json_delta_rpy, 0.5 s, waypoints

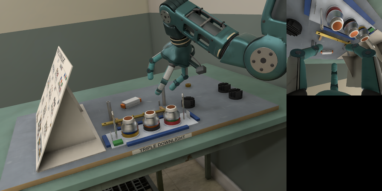R 426 217 959, 30 43 -85, -19 90 39, 71, tips 0 -44 152, 38 22 153, -38 22 152. Base. Camera -315 391 1219, 92 -14 -36, -19 -97 -11

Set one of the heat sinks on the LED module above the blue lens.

{"arm": {"position": {"x": 37.7, "y": -12.2, "z": 20.3}, "rotation": {"roll": 20.9, "pitch": 6.4, "yaw": -33.7}, "thumb": {"thumb_x": 0.0, "thumb_y": -0.6, "thumb_z": -0.1}, "index": {"index_x": 0.3, "index_y": -0.1, "index_z": 0.0}, "middle": {"middle_x": -0.3, "middle_y": 0.1, "middle_z": 0.0}}, "base": {"forward": 0.1, "left": 0.0, "turn_left": 0.0}}
